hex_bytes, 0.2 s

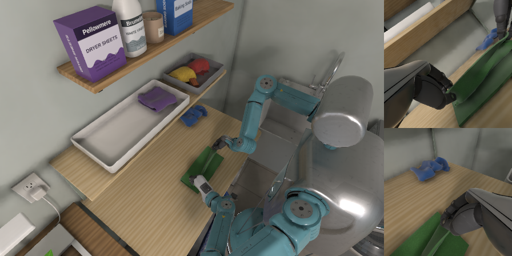R 141 877 638, -63 78 -3, 22 22 95, 0, tips 17 46 122, 21 54 124, 4 55 125. L 39 884 446, -32 82 47, 54 56 -62, 0, tips 15 -41 123, 22 -55 125, 4 -52 124. Base. Camera 1787, 2 75 66, 100 -3 0

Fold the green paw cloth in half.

7E27FE7FA800800800FFF8008008008008008008008008007FF812804800800800FFF800800800800800800800800800800800800
